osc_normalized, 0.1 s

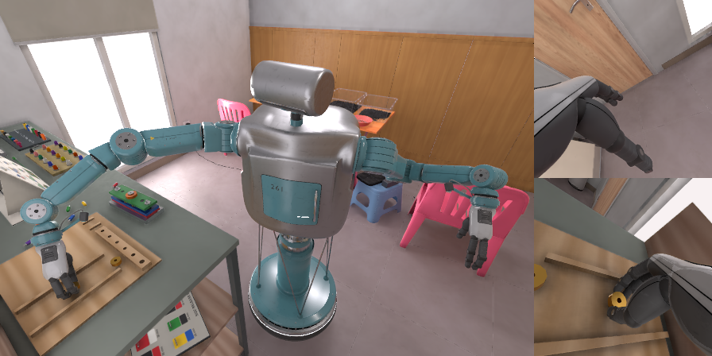R 588 -510 27, 0 0 -100, 73 68 0, 23, tips 16 27 124, 24 65 125, 6 65 125. L 145 540 49, 0 0 -100, -100 0 0, 96, tips 15 12 123, 21 -106 124, 4 -106 125. Base. Camera 837 151 676, -79 -27 -56, -31 95 -1

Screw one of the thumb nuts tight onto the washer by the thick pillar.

[0.000, 0.000, 0.000, 0.000, 0.000, 0.000, 0.85, 0.000, 0.000, 0.000, 0.000, 0.000, 0.000, 0.000, 0.000, 0.000, 0.000, 0.000, 0.000, 0.000, 0.000, 0.000, -1.00, 0.000, 0.000, 0.000, 0.000, 0.000, 0.000, 0.000, 0.000, 0.000, 0.000, 0.000, 0.000]
